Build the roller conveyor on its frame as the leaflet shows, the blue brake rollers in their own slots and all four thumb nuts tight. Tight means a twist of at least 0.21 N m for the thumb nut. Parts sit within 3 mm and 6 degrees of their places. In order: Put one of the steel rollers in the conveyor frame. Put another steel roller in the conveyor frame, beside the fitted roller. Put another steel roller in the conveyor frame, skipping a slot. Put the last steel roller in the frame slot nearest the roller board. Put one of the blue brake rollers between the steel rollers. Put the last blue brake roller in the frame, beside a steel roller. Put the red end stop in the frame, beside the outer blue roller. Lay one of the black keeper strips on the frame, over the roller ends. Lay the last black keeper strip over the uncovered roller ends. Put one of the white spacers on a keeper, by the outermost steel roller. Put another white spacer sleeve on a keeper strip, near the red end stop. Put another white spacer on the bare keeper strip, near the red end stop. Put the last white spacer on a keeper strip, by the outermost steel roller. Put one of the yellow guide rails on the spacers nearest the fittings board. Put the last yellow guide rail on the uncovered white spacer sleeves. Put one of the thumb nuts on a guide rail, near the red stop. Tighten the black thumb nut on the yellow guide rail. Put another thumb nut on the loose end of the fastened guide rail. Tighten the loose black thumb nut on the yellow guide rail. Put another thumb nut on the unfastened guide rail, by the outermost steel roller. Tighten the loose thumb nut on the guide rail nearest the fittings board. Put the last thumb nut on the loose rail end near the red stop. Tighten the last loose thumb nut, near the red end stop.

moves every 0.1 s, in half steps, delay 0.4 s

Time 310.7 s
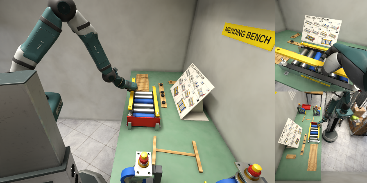C531 R494624452505583556600501490009t515530624i515563626m507544564e429503401

hold
R500500500
hold
hold
hold
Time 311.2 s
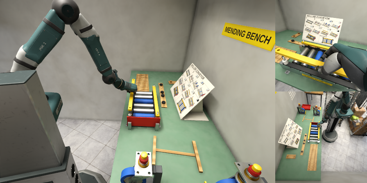C531 R494627453505582557600501490009t515530624i515563626m507544564e431505403

R499508499
R500516497
R501516499
R501510499
R501506499
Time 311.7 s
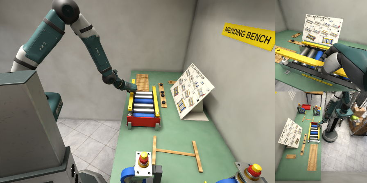C531 R494627453505582557600501490009t515530624i515563626m507544564e431505404

R501504501
R500504503
R499504501t502506499
R497504500
R496506498
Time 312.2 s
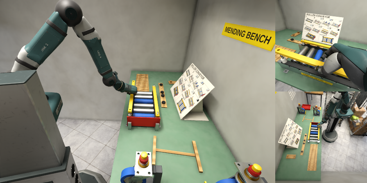C531 R494630452505582556600501490009t515530624i515563626m507544564e433507405

R499506499
R501506499
hold
R500500500
hold
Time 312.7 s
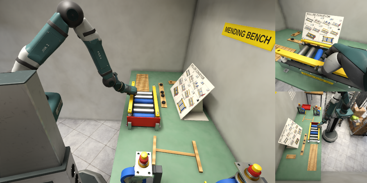C531 R493632453505582557600501490009t516530624i515563626m507544564e434508405

hold
R501500499
R501502499
R501502499
R500502500
R499502501
R496504501500498497500
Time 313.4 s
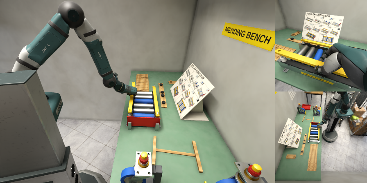C531 R494633453505582556600501490009t516530624i515563626m507544564e434509406

hold
R499502499
R500502500
R501504499500502503500
hold
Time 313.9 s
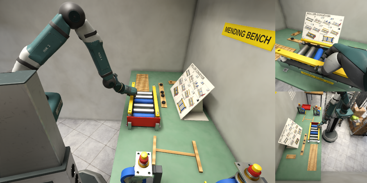C531 R493634453505582556600500491009t516530624i515563626m507544564e435510406

hold
hold
R501508499
R501516499
R501516499
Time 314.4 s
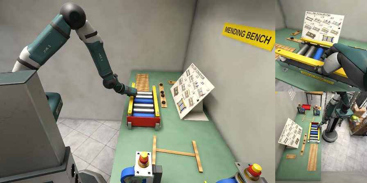C531 R494634453505582556600501490009t516530624i515563626m507544564e435510406

R500510500
R497506500
R496506501
R497506500
R499506499
R500504500
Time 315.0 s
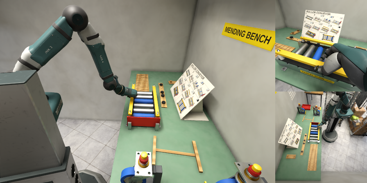C531 R494637453505582556600501490009t516530624i515563626m507544564e437513407

R501504499
hold
R500502500
hold
hold
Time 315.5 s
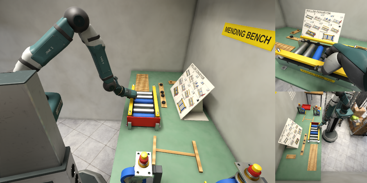C531 R494639453505582556600501490009t516530624i515563626m507544564e438514408

Rt500504499i501495499
Rt500501500i500498500
Rt500499500i500501500
Rt500497500i499503500
Rt500496500i500504500
hold
Rt500499500i500503500m500500502
Ri500501499m500500506
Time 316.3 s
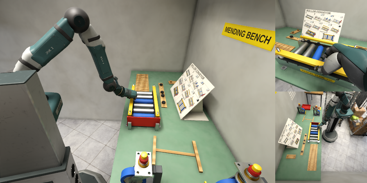C531 R494639453505582556600501490010t516529625i516564626m507544564e438514408

Rm500499507
Rm499499507
hold
hold
R500488492m500501502
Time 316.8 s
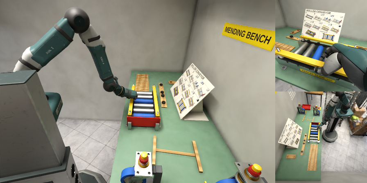C531 R494639453505582556600501490015t516526624i515568626m507544566e438514408

R499474484499502499500t500493500i500506500
R501460475497502500500i500507500
R506454472494502500500
R533460485489498500500
R559472504484492498500
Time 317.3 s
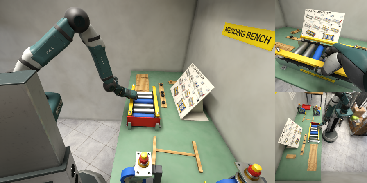C531 R494639452505582556600501490015t516526624i516568625m506543573e438514407

R586482520483490500500
R601490531483488500500
R610492534483488500500
R611492532483488500500
R612492531483488500500
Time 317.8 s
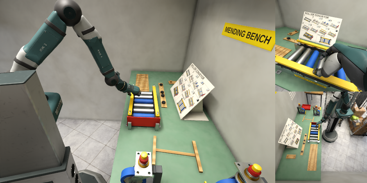C531 R500629448505586550600499492026t516519624i516575625m506544574e434507402

R611496530483486500500
R611502530483486497500
R610510531483484497500
R597528532483482497500
R580544532484482498500
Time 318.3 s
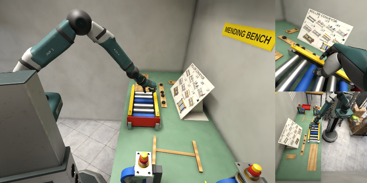C531 R527627457500593537600499503026t516519624i516575625m506544574e443517405

R552562525489484497500
R528570520492486494500
R511562514494490494500
R501544510497494497500
R500522506
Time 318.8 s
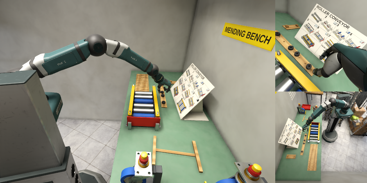C531 R550631464497597523599500516026t516519624i516575625m506544574e455542409

R500508503500498497500
hold
R499500499500500500500
hold
hold
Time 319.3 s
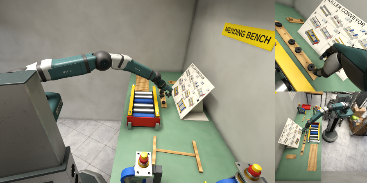C531 R556645468497599516597499526026t516519624i516575625m506544574e458558412

hold
R500524503
R500548506
R500556508
R500544508
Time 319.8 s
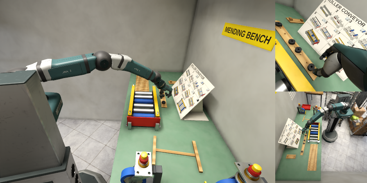C531 R556645468498599516597498526026t516519624i516575625m506544574e458558412

R497534506500498500500
R498526504t500506500i500496500
R500516503
R501508501501500499500i500496500
Rt499505500i499496500
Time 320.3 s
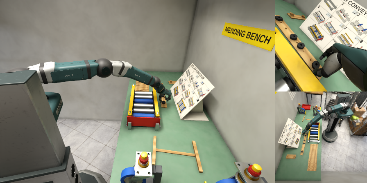C531 R556656469497599516596498526026t516519624i516575625m506544574e459568413

Ri499496500
Rt500499500i500496500
Rt500498500i500495500
Ri500495500
Ri500495500
